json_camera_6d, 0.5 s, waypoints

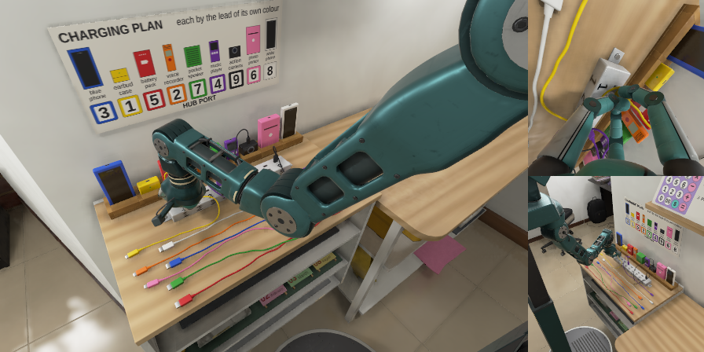R -221 60 736, -35 29 89, -45 -89 11, 10, tips 0 14 138, 11 6 153, -11 7 152. Base. Camera 592, 1 -74 -67
{"arm": {"position": [-0.221, 0.060, 0.736], "rotation": [-0.820, 0.361, -0.444, -0.451, -0.885, 0.114], "gripper": 0.010, "thumb": [0.000, 0.014, 0.138], "index": [0.011, 0.006, 0.153], "middle": [-0.011, 0.007, 0.152]}, "base": [0.000, 0.000, 0.000]}

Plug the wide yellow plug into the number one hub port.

{"arm": {"position": [-0.222, 0.061, 0.737], "rotation": [-0.820, 0.360, -0.446, -0.449, -0.886, 0.111], "gripper": 0.026, "thumb": [0.000, 0.014, 0.139], "index": [-0.022, -0.013, 0.125], "middle": [0.021, -0.012, 0.125]}, "base": [0.000, 0.000, 0.000]}
